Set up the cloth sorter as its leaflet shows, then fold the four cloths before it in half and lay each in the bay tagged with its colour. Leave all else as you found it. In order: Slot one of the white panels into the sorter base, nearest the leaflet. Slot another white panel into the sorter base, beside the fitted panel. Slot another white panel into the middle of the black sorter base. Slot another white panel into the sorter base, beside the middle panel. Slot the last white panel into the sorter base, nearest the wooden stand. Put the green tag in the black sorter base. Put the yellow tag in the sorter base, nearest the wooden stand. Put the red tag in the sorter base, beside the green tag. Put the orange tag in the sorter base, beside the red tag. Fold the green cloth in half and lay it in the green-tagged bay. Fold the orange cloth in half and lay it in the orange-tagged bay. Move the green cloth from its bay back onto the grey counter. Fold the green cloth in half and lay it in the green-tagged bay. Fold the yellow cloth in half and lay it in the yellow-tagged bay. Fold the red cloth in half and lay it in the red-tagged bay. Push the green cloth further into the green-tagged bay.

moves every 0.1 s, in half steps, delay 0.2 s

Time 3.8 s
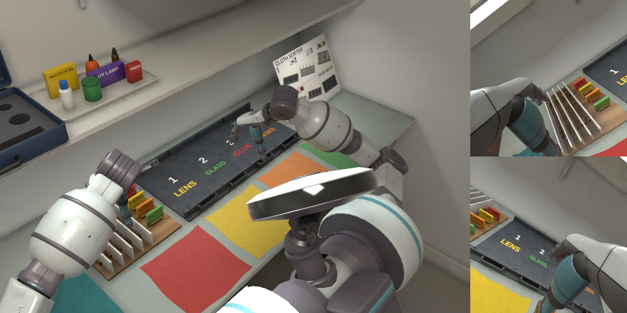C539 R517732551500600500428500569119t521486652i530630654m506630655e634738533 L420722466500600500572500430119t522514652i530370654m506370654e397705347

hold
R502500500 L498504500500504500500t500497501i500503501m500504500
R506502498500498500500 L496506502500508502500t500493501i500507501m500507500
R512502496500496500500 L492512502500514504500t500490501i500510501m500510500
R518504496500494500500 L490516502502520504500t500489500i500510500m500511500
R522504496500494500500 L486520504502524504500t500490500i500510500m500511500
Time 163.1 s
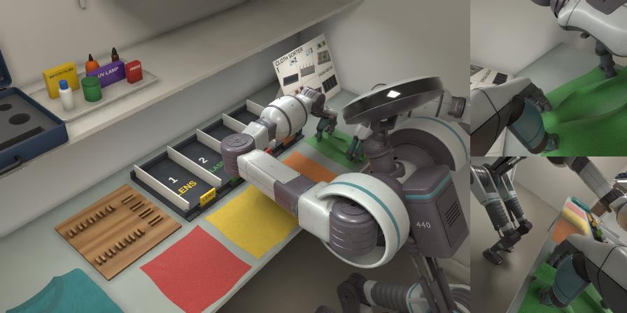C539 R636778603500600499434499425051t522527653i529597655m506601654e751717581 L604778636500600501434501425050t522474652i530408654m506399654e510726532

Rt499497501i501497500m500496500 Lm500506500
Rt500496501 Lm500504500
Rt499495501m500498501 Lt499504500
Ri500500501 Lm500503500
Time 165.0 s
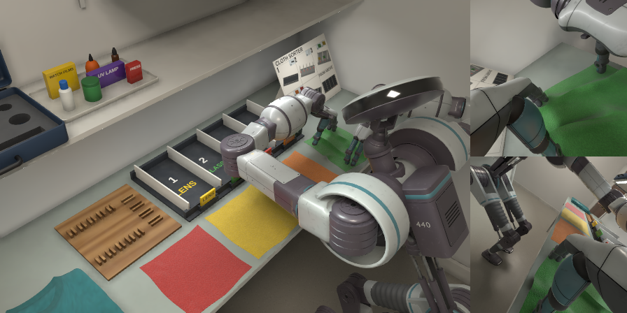C539 R636778602499600499434499425119t522489652i530626655m506634654e751717580 L603779636501600501434501425119t522516651i530372654m506373655e510726532

Rt499505502m500492502
Rt500511505m500492502
Rm500492502 Lt500497501m500499500
Rt500506502m500492501 Lt500497501m500501500
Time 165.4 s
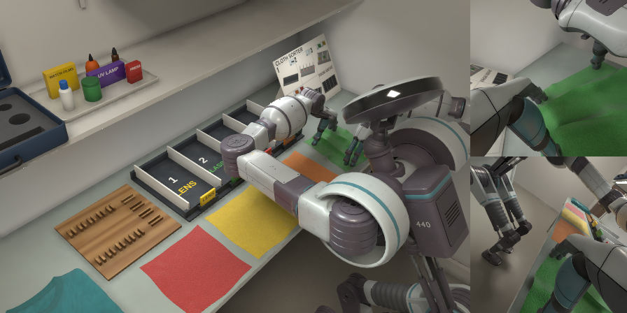C539 R636779602499600498434498425119t522478648i530630653m506636653e751717580 L604779636501600501434501425119t522516651i530369653m506365654e510726532

Rm500492501 Lm500502500
Rt499503501m500493501 Lt500497501m500503500
Rt499503501m500494501
Rt499503501 Lm500503501
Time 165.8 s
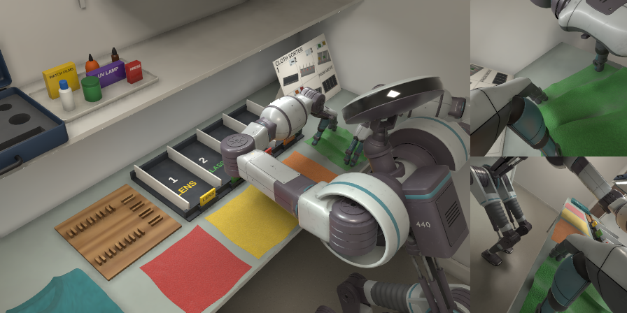C539 R636778602499600498434498425119t522484651i530630653m506631654e751717580 L604779636501600501434501425119t522515651i530370653m506366654e510726532

Rt499503501m500494501
Rt499504501m500494502 Lm500502501
Lt500499500
Lt500500499m500502500
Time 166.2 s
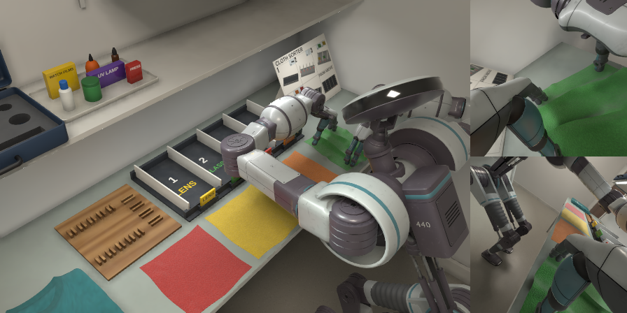C539 R636778602499600498434498425119t522485651i530630653m506630654e751717580 L604779636500600501434501425119t521514652i530370653m506368654e510726532

Rm500495501 Lm500503500
hold
Lt500500501
Lt500501501m500502501
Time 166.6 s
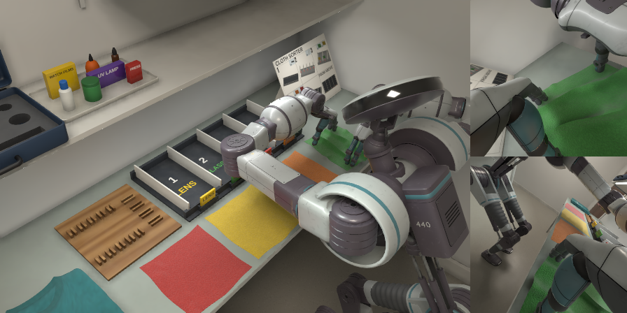C539 R636778602498600498434498425119t521487652i530630653m506630655e751717580 L604779636501600501434501425119t521513651i530370653m506369654e510726532

Rt500503500 Lt500500501
Rm500496500 Lt500501500m500499500
hold
hold
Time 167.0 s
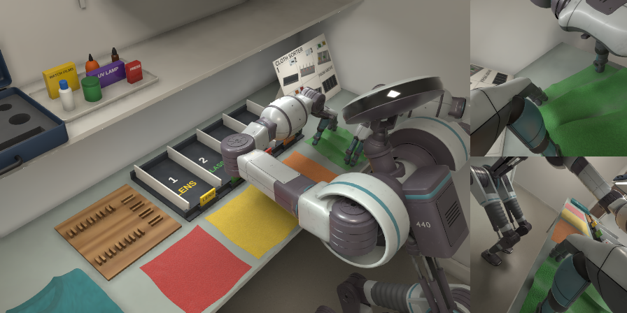C539 R636778602498600498434498425119t521488652i530630653m506630655e751717580 L604779636501600501434501425119t521513652i530370653m506371655e510726532

Rt501503501
hold
Lm500499500
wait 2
Lt500501499
Rm500497501
hold
Rt501503500 Lt500501500
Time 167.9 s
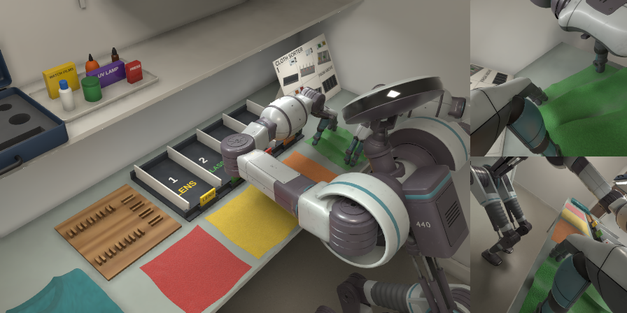C539 R636778602499600498434498425119t521489652i530630653m506630654e751717580 L604779636501600501434501425119t521513652i530370653m506370654e510726532

Lt500500501
hold
hold
hold
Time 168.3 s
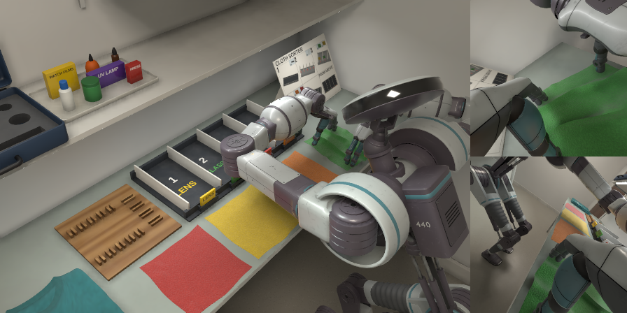C539 R636778602498600498434498425119t522490652i530630653m506630654e751717580 L604779636501600501434501425119t521515651i530370653m506370654e510726532

Lt500499500
hold
hold
hold
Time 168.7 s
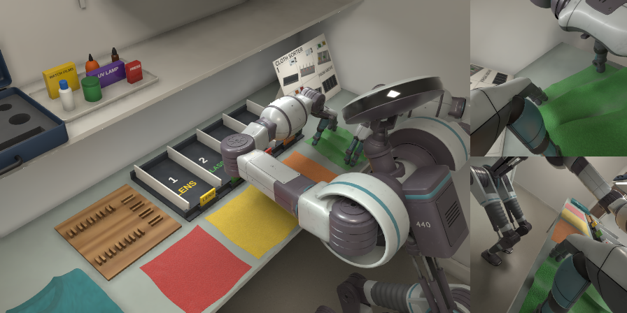C539 R636778602498600498434498425119t522490651i530630653m506630655e751717580 L604779636501600501434501425119t521514652i530370653m506369654e510726532

hold
hold
Lm500501500
hold
Rm500498501 Lt501498500
hold
Lt501497500
Lt500497500
Lt500496501
Lm500501501
Lt500497501
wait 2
Rm500498500 Lm500501500
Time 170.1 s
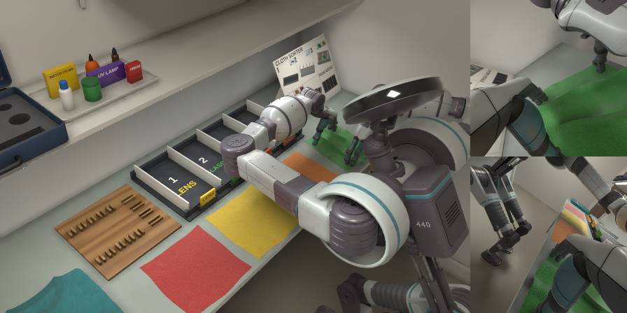C539 R636778602498600498434497425119t522490651i530630653m506630655e751717580 L604779636501600501434501425119t522510652i530370653m506370655e510726532

hold
hold
Lt500498501
hold
Lt500498500
hold
Lm500501500
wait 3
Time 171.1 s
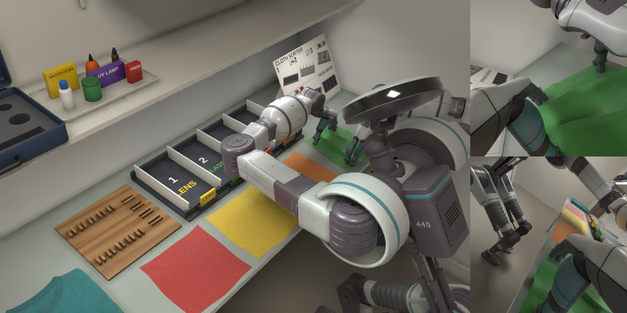C539 R636778602498600498434498425119t522490651i530630653m506630654e751717580 L604779636501600501434501425119t522509652i530370653m506370655e510726532

hold
hold
hold
hold
Rm500499500
Rm500499501
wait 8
Rm500499500
hold
hold
Lm500500499
hold
hold
Lm500500501
hold
Rm500498500
Lt500501500
Lt500502500
Lt500501500
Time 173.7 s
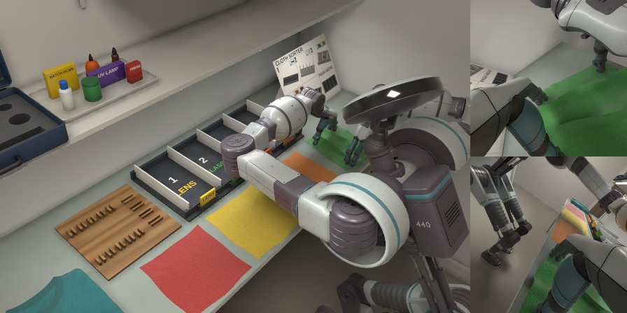C539 R636778602498600498434498425119t522490652i530630653m506630654e751717580 L604779636501600501434501425119t522509652i530370653m506370655e510726532

Lt501500500m500499500
Lt501499500
hold
Lt500499500
hold
Rm500498501
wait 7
Lm500499499
hold
hold
R498498500508500492500 L498500500506500494500
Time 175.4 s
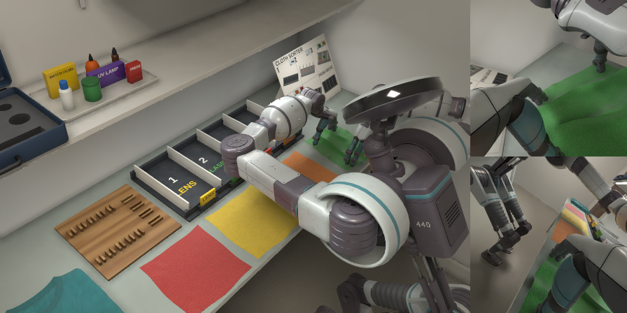C539 R636778602498600498434498425119t522490652i530630653m506630654e751717580 L604779636501600501434501425119t522509652i530370653m506370654e510726532

R496492498514500486500 L498496498512500488500m500501500e476516480
R494490494516500484500t500497500m500498501e492484516 L494492496514500486500m500501501
R496492496516500486500t499496500m500498501 L494494496514500486500
R498498498510500490500t499496500
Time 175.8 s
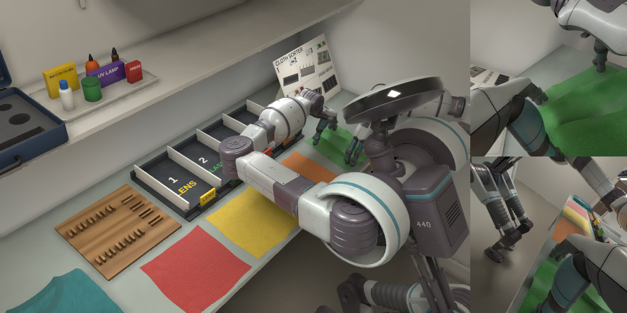C539 R636777602502600503434504425119t522491652i530630653m506631654e751716581 L604778636504600505434506425119t522510651i530370653m506369654e508727530

L500502500
Rt500499500 L500504502
hold
hold
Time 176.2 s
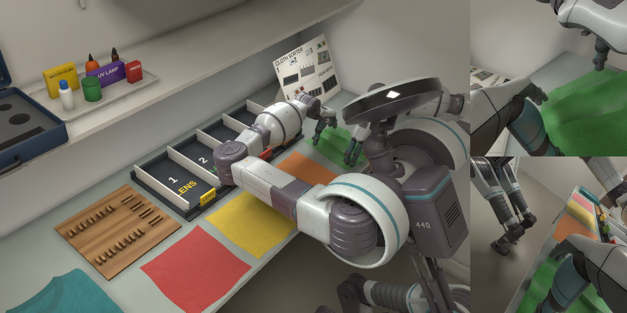C539 R636775602508599510434513426119t521486652i530630653m506630655e750714583 L603777636509599510435514426119t522509652i530370653m506370655e505730527

Lt501499501
L498504500
R498504498m499499500 L494504496
R494504496 L490504490
R492504492 L484504486
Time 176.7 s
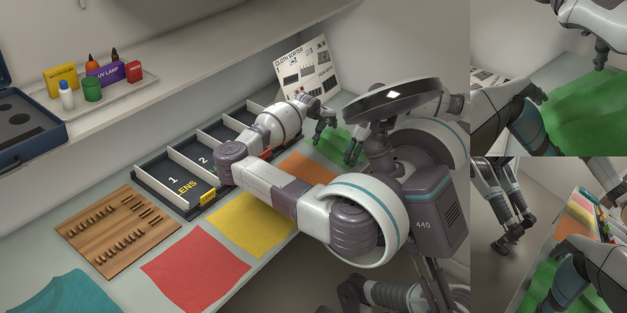C539 R636775602508599509434512426119t522486652i530630653m506630655e750714583 L603777636509599510434514426118t522509652i530370653m506370655e504730527

R490504490m500502500 L480504482t502503499
R488504486 L478504478
R486504486m500507500 L476506478
R484504484m500508499 L478506476
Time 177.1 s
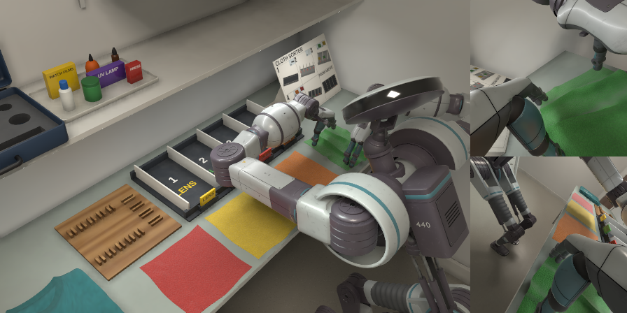C539 R635776600508599510434513426119t522486652i530630653m506625655e749714584 L601776633509599511434514426114t522504653i530370653m506370655e502730525

R486504486m500509499 L478506478
R490504488m500510499 L482504482t500505499e480500480
R492504492m500510499 L484504488e484500484
R494504494 L490506492e490504488
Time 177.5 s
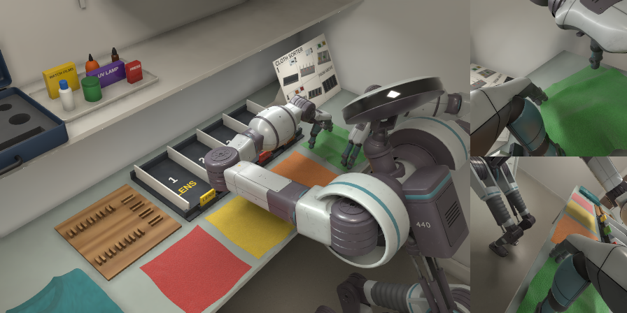C539 R632775597508599510434513426119t522486652i530630653m506626655e748714586 L597776628509599511434514426113t523504653i530370653m506370655e497731520

R496504496m500509499 L496504494e494504492
Le496502494
hold
hold
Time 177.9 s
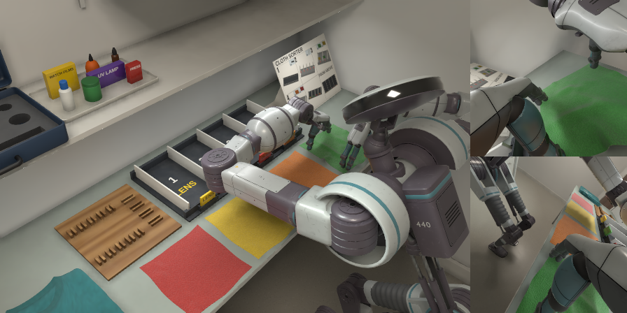C539 R631775596508599510434513426119t522486652i530630653m506630654e747713586 L595776626509599511435514426114t523505653i530370653m506370655e495730518

hold
L498504500t500504499
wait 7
Rm500506499
hold
hold
Rm500505499
